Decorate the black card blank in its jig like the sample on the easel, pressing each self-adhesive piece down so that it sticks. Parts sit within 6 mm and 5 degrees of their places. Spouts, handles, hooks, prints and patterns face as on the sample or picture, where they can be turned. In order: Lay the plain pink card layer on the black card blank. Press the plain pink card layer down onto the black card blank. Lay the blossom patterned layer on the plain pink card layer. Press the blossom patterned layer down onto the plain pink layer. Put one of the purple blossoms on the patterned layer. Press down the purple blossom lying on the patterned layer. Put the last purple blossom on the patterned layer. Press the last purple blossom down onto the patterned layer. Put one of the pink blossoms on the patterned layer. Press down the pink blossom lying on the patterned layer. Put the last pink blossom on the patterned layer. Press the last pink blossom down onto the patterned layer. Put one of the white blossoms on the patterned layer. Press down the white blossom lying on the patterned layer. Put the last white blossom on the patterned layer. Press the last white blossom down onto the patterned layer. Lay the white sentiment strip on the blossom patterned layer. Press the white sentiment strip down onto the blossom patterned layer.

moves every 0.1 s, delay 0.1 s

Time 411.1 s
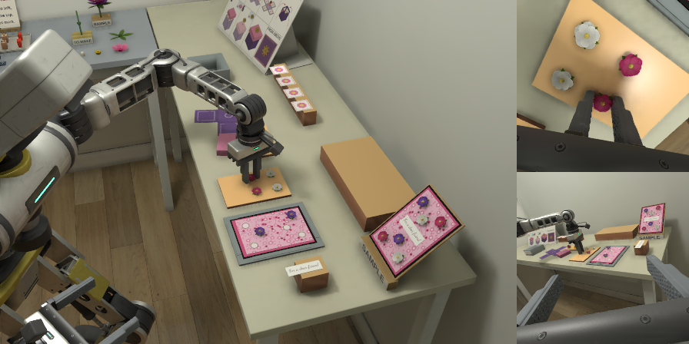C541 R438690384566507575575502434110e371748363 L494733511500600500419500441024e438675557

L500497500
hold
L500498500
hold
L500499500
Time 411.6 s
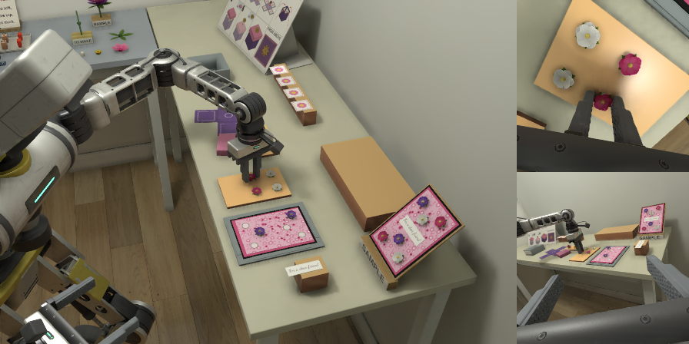C541 R438690384566507575575502434110e371748363 L494732511500600500420500441024e438675557

L500499500
L500498500
L500498500
L500496500
L500494500
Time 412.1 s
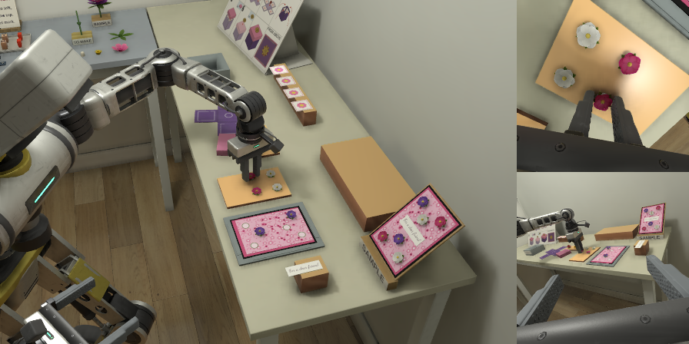C541 R438690384566507575575502434110e371748363 L494731511500600500419500441024e438675557

hold
hold
hold
hold
hold
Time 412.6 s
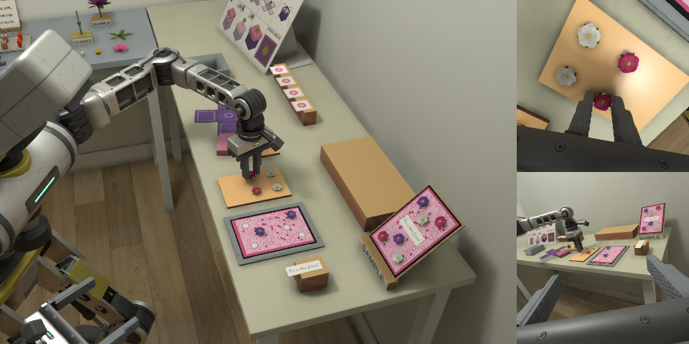C541 R438690384566507575575502434110e371748363 L495729511500600500419500441024e438675557

hold
hold
L499496491500498501500
L498492480500495501500
L497492465501491500500e516492484
